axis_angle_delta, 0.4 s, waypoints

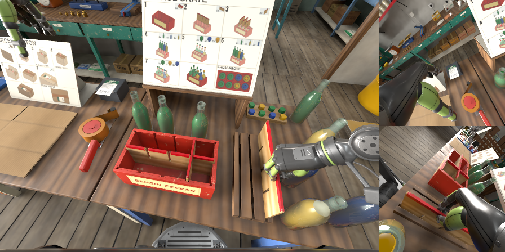R 278 -259 135, 0 0 -100, 18 98 0, 1, tips 15 39 124, 23 55 125, 6 55 125, -10 40 60, -21 40 55. L 522 387 416, 0 0 -100, -100 -1 0, 96, tips 15 12 123, 21 -106 124, 4 -106 125, -13 -107 122, -28 -104 102. Base. Head 0 52. Camera 97 0 602, 62 0 -78, 0 -100 0

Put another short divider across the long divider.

right position: 0.1 0.3 7.5; gripper: 0.0; thumb: 0.3 2.0 -0.9; index: -0.2 -1.1 -0.5; middle: -0.1 -0.9 -0.5; ring: 0.0 0.1 -0.3; little: 0.0 0.1 -0.2
left position: 0.0 0.0 0.0
base: 0.0 0.0 0.0
head: -0.1 -0.1
